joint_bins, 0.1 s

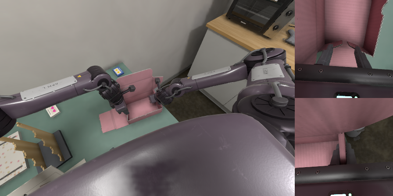R joints 59 63 -105 113 -21 -48 116, 445 -242 845, 53 -4 -85, -7 -100 0, 10. L joints 78 13 -102 89 -66 -9 70, 420 -42 902, -1 -17 -99, -100 6 0, 51. Torso joints 820. Base. Head -26 60. Camera 110 -30 1514, 45 -22 -87, -43 -90 0

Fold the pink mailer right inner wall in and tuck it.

128 128 128 128 128 128 128 0 130 132 132 134 122 127 140 89 128 128 128 128 128 128
